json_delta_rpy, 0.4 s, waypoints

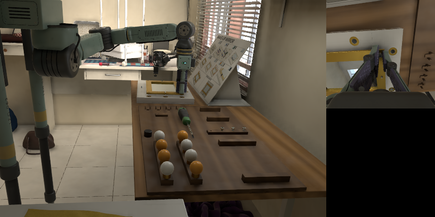R 658 261 54, 0 0 -100, -6 -100 0, 7. Base. Camera 492 -881 366, 7 94 -33, 100 -6 5

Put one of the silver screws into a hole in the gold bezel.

{"arm": {"position": {"x": 1.0, "y": 0.2, "z": -0.5}, "rotation": {"roll": -0.1, "pitch": 0.0, "yaw": -0.2}, "grip": 0.00}, "base": {"forward": -0.2, "left": 0.0, "turn_left": 0.0}}
